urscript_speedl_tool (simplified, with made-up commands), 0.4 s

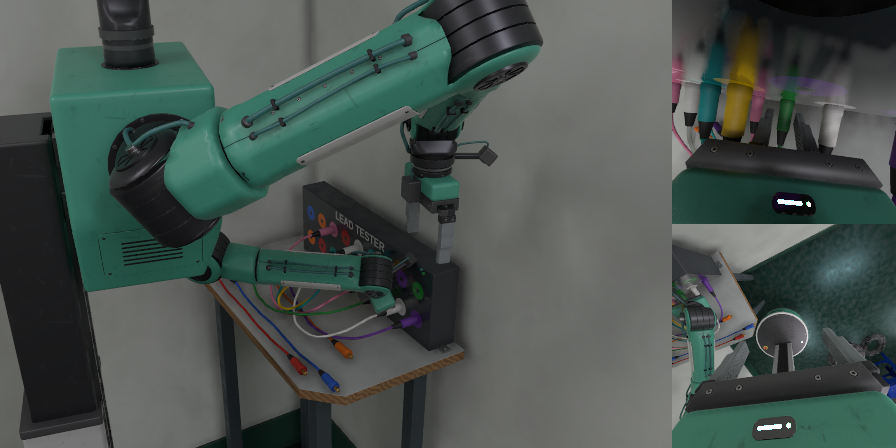R 150 518 1048, 0 100 0, 31 0 -95, 110. L 94 873 1457, 6 69 72, 40 64 -65, 30. Base. Camera 1738, 0 42 91, 100 0 0

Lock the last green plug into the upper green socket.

right: speedl(in_tool([0.000, -0.001, 0.000, 0.00, 0.00, 0.00]), a=5)
right: rq_move(0)
left: speedl(in_tool([0.035, -0.004, -0.154, -0.01, -0.06, -0.14]), a=5)
left: rq_move(185)
set_base([-0.001, 0.000, 0.001])
